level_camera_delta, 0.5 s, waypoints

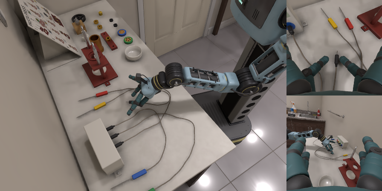R -84 410 833, 10 7 -99, -97 -20 -11, 112, tips 19 -66 131, 19 66 131, -19 66 131, -19 -66 131. L -87 694 460, -79 62 -1, -1 0 100, 112, tips 19 92 115, 19 -92 115, -19 -20 131, -19 20 131. Base. Camera 757, -4 83 56, 100 5 0

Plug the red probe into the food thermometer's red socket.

R500500500500500500500 L502515507500508500500t500500499i500500500m500501499r500500500 B500500500
